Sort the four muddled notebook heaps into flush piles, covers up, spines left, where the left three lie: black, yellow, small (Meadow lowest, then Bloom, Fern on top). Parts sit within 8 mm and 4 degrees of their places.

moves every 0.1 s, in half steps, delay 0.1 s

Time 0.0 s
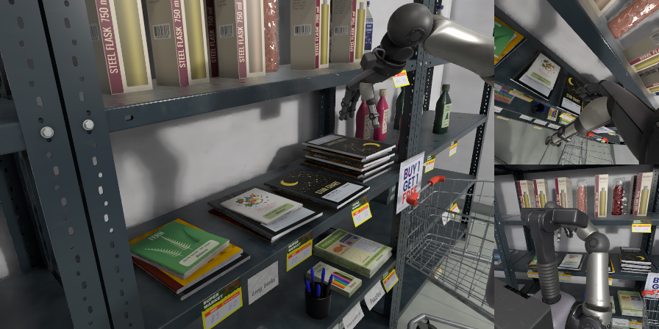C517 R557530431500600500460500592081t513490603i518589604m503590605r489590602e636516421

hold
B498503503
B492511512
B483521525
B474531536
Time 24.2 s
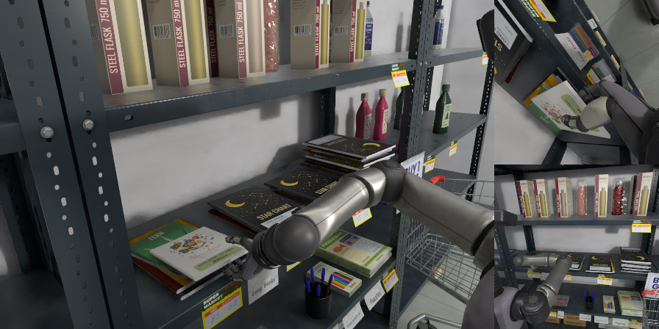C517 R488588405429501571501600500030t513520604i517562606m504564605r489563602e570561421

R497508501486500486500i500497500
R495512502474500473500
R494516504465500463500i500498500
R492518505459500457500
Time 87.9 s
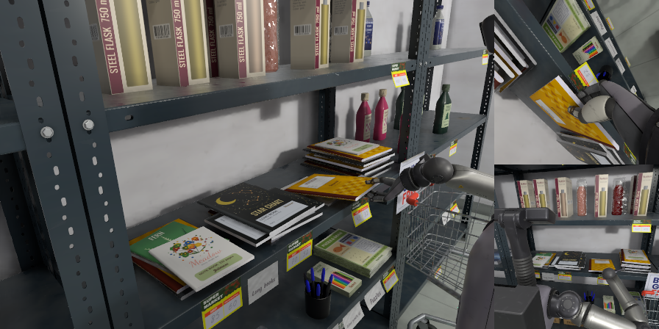C517 R587592494425491566493600506004t513540602i518556605m503556604r489556602e683592433

R501412496513500516500
R500422496512500513500
R499450497
R499474497504500506500
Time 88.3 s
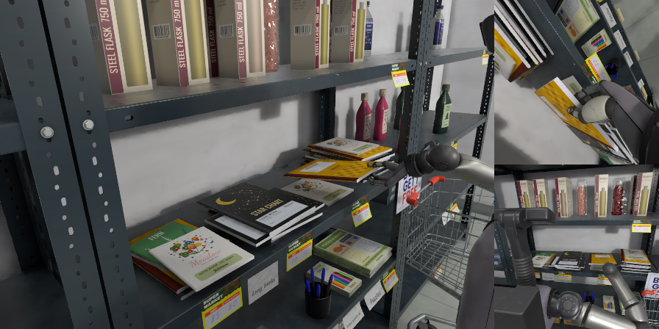C517 R587579494426481565486598512005t513538603i518555604m503556604r489555601e683592434

hold
hold
hold
R459498483
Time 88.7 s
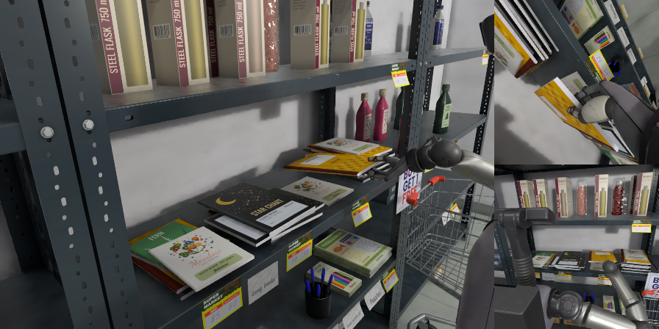C517 R587574494427478564484598515005t513538603i518555604m503556604r489555601e683592434

R421498466501502503500
R382498445
R370498432502504501500
R376498420
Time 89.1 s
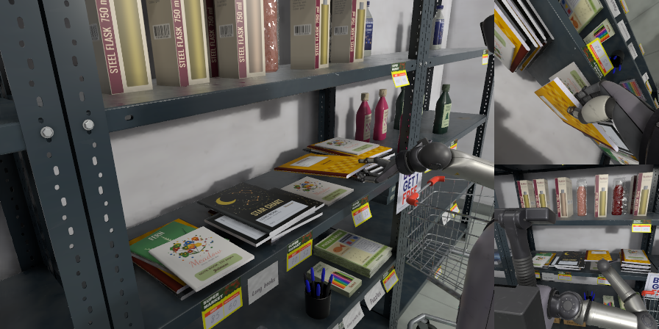C517 R577574490427478565483597515005t513538603i518555604m503556604r489555601e678584441

R387498413501504503500
R398498408
R404500404501504503500e372400540
R405498390499504502500e353404526
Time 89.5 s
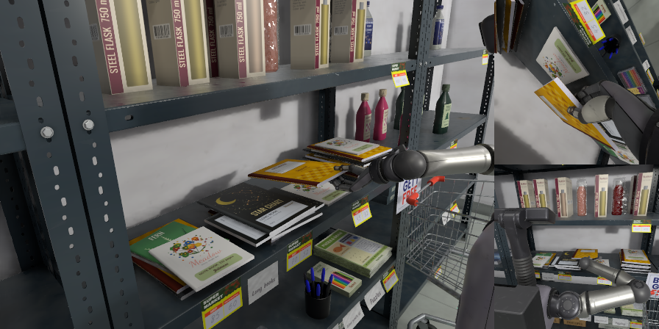C517 R557574476429477566484597516005t513538603i518555604m503556604r489555601e662563453

R408498374499504502500m501492497r501496499
R421498374
R441502390
R464518431495502496500
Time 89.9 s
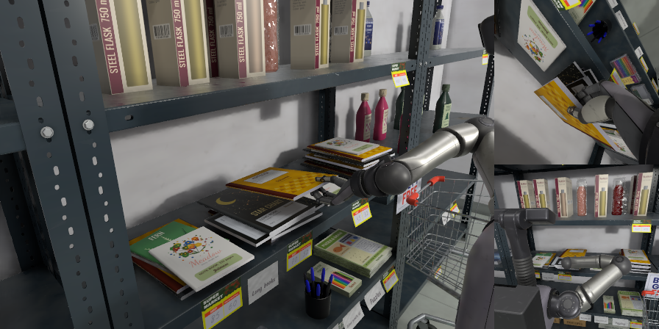C517 R542575459430478568484597516005t513538603i518555604m503556604r490555601e635547456

R485538467491500490500
R495554492486500486500
R498556499486500486500
R498538499489500489500
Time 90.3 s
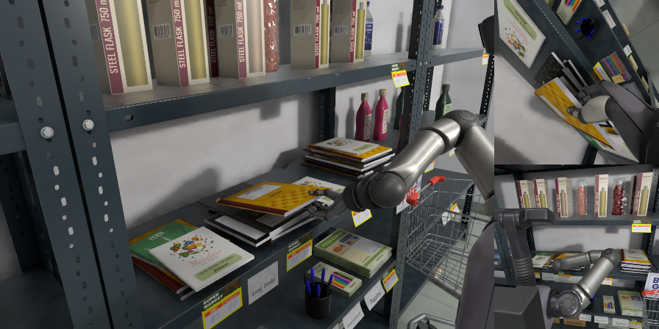C517 R536580448430485570489599511005t513538603i518555604m504556604r490555601e624544455

R498520499494500493500t503521488i499486495m500494498r500497499
Rt501507497i500495499m500498500r500499500
Rt500499500i500501500m500501500r500501500
Rt500497500i500502500m500502500r500502500
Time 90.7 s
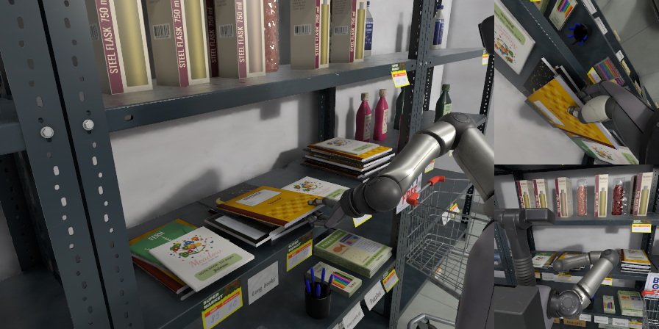C517 R536586449429492570494600506004t513539603i518555605m504556604r490555602e623545456

Rt500497500i500503500m500504500r500503500
Rt500496500i500504500m500504500r500504500
Rt500486501i500506500m500507500r500506500
Rt500486501i500507500r500506500
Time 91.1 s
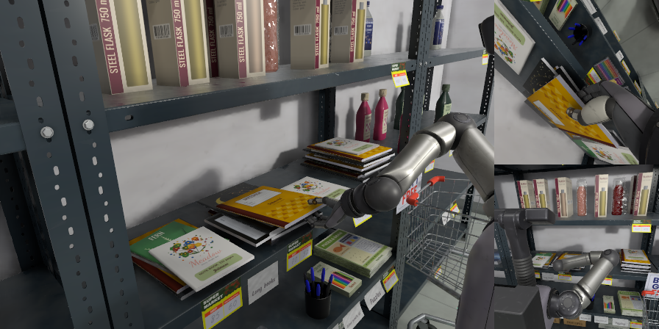C517 R536586449429492570494600506012t513535603i518560605m504560605r490559602e623545456

Rt500488501i500506500r500505500
Rm500501501
Ri500501501
Ri500498501m499499501
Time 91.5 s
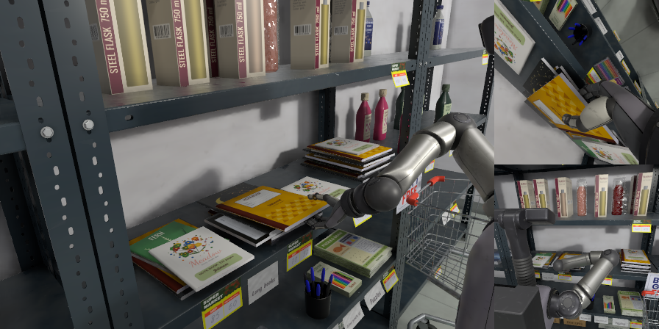C517 R536586449429492570494600506033t513521604i518567605m504566605r490566602e623545456

Rt500499500i500497500
Ri500496500r500499500
Ri500496499r500498500
Rm500499499r500496500
Ri499496499m500499499r500494500
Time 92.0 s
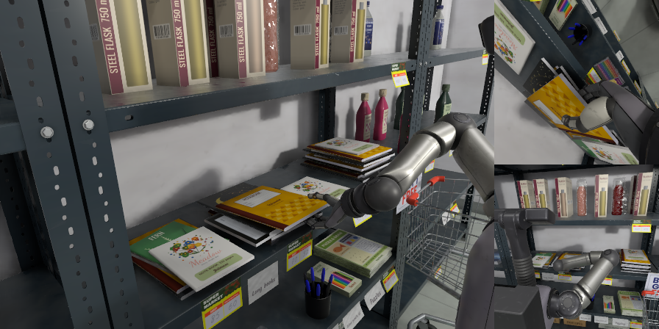C517 R536586449429492570494600506033t513520604i518565605m503566606r490565602e623545456

hold
Rm500499500r500496500
Ri500498500m500497500r500497500
Rm500495500r500497500
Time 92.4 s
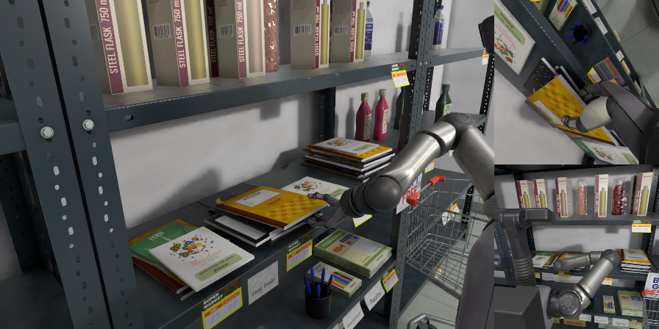C517 R536586449429492570494600506031t513520604i517562605m503565605r490561602e623545456

Rm500495500r500497500
Ri500500501r500497500
Ri500501500
Ri501500500
Ri500498500m501498500r500498499
Ri500497500
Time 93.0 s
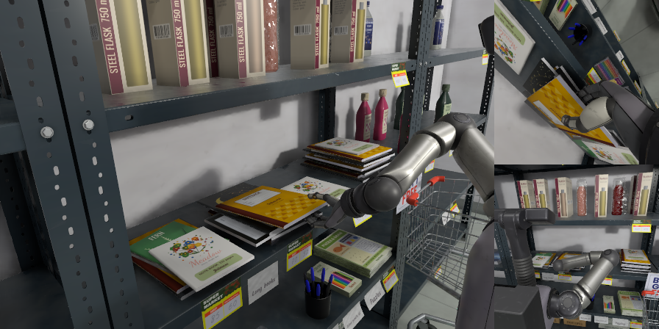C517 R536586449429492570494600506028t513520604i518562605m503560605r490559603e623545456

hold
R499500497499500497500
R498502499493500491500r500500499
R496506500485500484500
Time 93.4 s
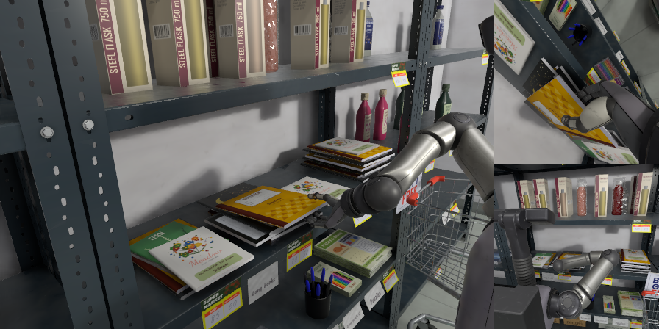C517 R536586449429493570495600505027t513520604i518559605m504559605r490558602e623545456

R494512504471500470500r500501500
R491516507460500457500
R488516508452500450500m499499500
R489516507451500449500
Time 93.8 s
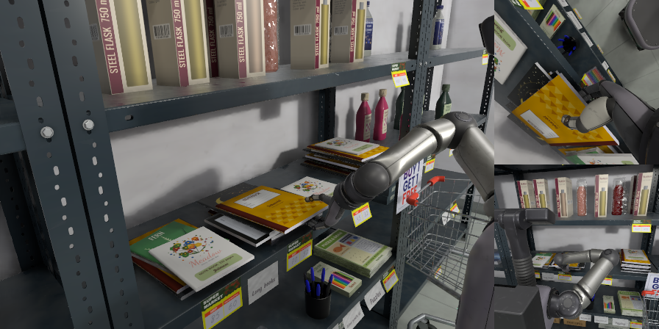C517 R535589450431518570514598488027t513520604i518559605m504559605r489559602e623544455

R490514505456500458500
R493512502467500468500r500499501
R499508497479500482500
R505504491m500501500
